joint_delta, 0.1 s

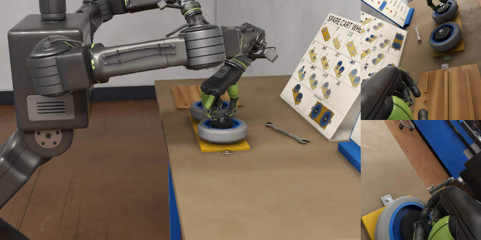R joints 99 9 -101 73 122 -114 -144, 424 -63 51, 0 0 -100, -87 -50 0, 7, tips 17 31 106, 18 63 108, 7 44 73, -10 41 66, -21 39 60. L joints 130 80 -120 97 124 -72 -46, 425 370 119, -1 -1 -100, -50 86 0, 11, tips 17 -28 106, 17 -66 108, 6 -44 74, -9 -40 66, -21 -39 59. Torso joints 330. Base. Camera 206 -1454 508, 8 95 -31, 100 -9 -2

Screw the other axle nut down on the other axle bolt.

R500499500498500500500495t500505500i501495500m500500500r500500500l500500500 L500500500500500500500501t501500500i500500500m500501500r500500499l499500499 B500500500
